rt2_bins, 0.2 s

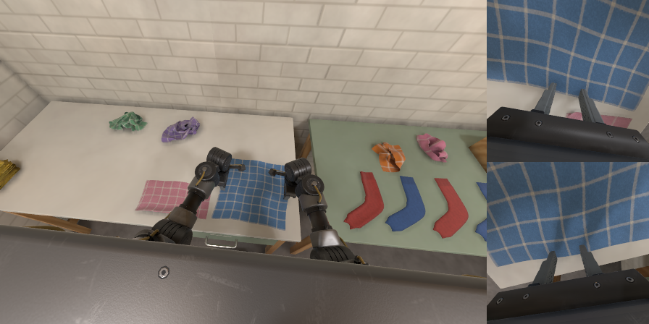R 469 -155 826, 0 0 -100, 100 -6 0, 44. L 486 134 826, 0 0 -100, -100 6 0, 44. Base. Head 6 57. Camera 120 7 1597, 54 5 -84, 10 -99 0

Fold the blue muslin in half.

0 129 128 125 128 128 128 153 128 129 124 128 128 126 153 128 128 128 128 128
